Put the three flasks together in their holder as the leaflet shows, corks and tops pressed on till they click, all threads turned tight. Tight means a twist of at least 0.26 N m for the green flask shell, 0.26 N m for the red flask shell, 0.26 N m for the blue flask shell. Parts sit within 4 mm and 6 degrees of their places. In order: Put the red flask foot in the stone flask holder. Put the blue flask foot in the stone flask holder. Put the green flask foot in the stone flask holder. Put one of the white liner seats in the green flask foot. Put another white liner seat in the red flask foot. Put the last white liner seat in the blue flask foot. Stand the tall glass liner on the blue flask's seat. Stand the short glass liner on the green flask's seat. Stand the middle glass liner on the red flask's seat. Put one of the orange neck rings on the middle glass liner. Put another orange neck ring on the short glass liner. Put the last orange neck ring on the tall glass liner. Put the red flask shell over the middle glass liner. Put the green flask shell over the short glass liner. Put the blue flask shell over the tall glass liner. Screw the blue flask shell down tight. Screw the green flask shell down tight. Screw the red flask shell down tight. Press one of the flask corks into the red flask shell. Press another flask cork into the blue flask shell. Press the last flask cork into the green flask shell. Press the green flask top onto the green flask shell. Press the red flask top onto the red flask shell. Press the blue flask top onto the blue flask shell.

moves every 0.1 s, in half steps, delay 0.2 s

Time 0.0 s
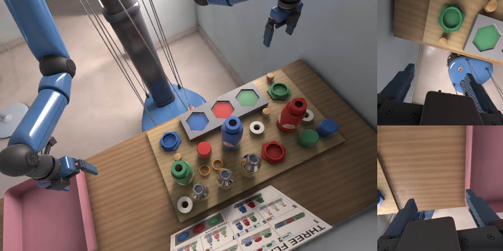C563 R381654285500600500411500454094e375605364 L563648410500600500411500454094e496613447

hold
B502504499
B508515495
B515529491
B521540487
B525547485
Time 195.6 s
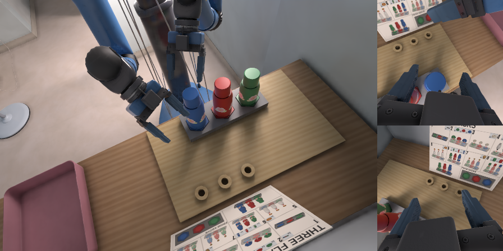C563 R471618308558571459443500418080e417632386 L476617349483574435403500526080e500635437

hold
hold
hold
hold
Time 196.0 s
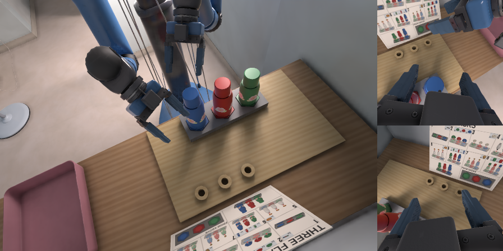C563 R471618308558571459443500418080e417632386 L476612349482571432403500526080e499634435

hold
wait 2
L500498500
hold
hold
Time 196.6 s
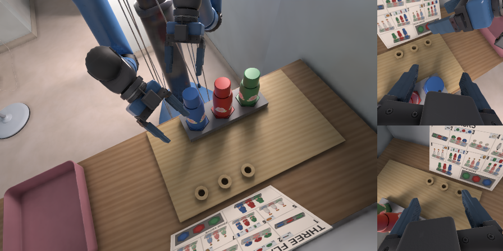C563 R471618308558571459443500418080e417632386 L476612349482571432403500526080e499634435

hold
hold
hold
hold
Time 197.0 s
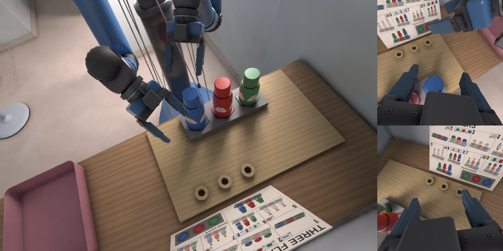C563 R471618308558571459443500418080e417632386 L476612349482571432403500526080e499634434

hold
hold
hold
hold
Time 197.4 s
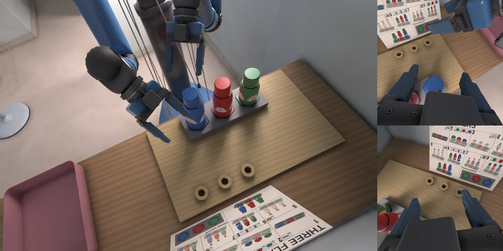C563 R471618308558571459443500418080e417632386 L476612349482571432403500526080e499634434

done
